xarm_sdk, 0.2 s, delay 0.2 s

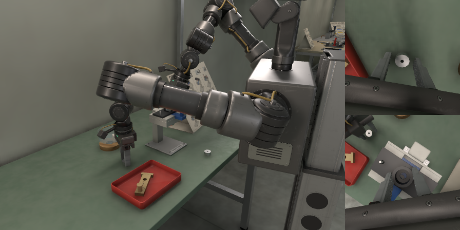R 458 -28 188, 34 20 -92, 52 -86 0, 38. L 553 166 20, 0 0 -100, 75 -66 0, 46. Camera 40 915 570, 36 -85 -38, -92 -39 0
right.set_servo_cartesian([457.5, -27.9, 187.9, 180.0, -23.2, 31.1])
right.set_gripper_position(293)
left.set_servo_cartesian([553.1, 166.1, 20.2, -179.7, -0.1, 48.6])
left.set_gripper_position(354)

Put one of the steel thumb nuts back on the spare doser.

right.set_servo_cartesian([457.5, -27.9, 187.7, 179.9, -23.1, 31.2])
right.set_gripper_position(3)
left.set_servo_cartesian([552.6, 166.7, 15.5, -179.8, -0.2, 48.6])
left.set_gripper_position(122)
